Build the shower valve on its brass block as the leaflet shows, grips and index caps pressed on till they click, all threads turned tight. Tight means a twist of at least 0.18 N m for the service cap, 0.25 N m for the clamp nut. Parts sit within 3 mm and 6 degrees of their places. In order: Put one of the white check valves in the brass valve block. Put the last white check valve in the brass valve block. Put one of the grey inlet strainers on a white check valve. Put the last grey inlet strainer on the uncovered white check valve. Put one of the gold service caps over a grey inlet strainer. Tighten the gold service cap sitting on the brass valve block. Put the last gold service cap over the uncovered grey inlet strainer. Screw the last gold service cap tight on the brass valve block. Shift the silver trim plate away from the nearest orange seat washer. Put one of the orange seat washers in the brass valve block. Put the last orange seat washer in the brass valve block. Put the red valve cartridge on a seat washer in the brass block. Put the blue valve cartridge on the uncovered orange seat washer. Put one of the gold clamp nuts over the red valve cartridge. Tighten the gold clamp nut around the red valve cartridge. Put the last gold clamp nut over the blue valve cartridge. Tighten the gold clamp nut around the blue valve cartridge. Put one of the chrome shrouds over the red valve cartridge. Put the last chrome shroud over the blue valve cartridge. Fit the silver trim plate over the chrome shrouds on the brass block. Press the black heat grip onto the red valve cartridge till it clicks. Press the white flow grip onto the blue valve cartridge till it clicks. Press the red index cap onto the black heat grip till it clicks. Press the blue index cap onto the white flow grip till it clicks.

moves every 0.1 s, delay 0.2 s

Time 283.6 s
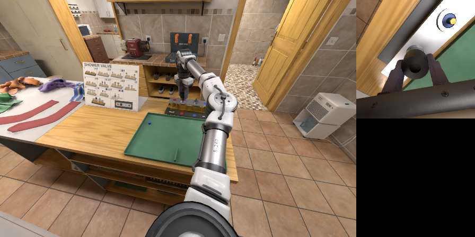C542 R508601416500600500567500426041e534559331

R501503501
R501505501
R501506501
hold
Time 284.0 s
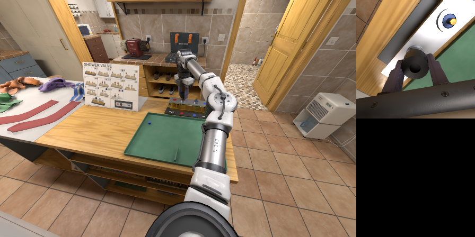C542 R508601415500600500567500426041e534559331

hold
R500504500
R500501499
R500500500
R499499501
hold
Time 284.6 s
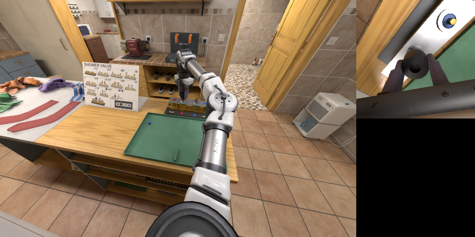C542 R508600415500600500567500426041e534558331

hold
hold
R500500500
R500502500
R500504500
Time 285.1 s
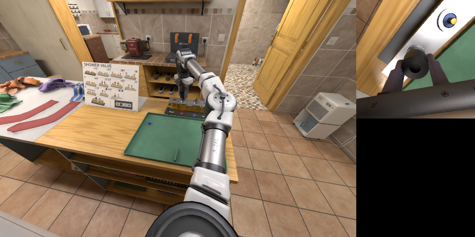C542 R507600415500600500567500426041e533558331

R500505500
hold
hold
R500500500
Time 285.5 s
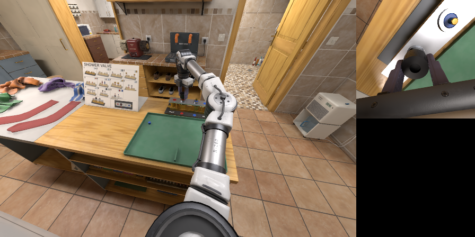C542 R507602415500600500567500426041e534559331

hold
R500501500
R500504500
R500506500
R500507500
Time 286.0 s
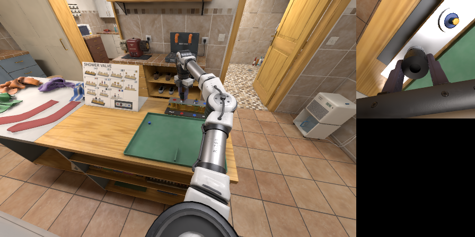C542 R507602415500600500567500426041e534559331

R500506500
R500506499
R500507499
R500510500
